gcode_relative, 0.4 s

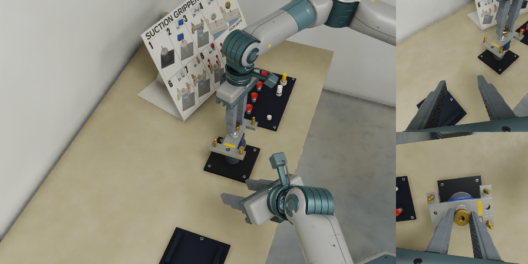R 671 3 1017, 0 0 -100, 27 96 0, 29. L 582 264 1093, 60 -42 -68, -57 -82 0, 58. Base. Camera 428 942 2062, 23 -63 -75, -94 -35 1

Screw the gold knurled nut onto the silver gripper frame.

T1 G91 G1 X-0.4 Y-0.4 Z-0.7 A0.0 B0.0 C0.0 S0.0
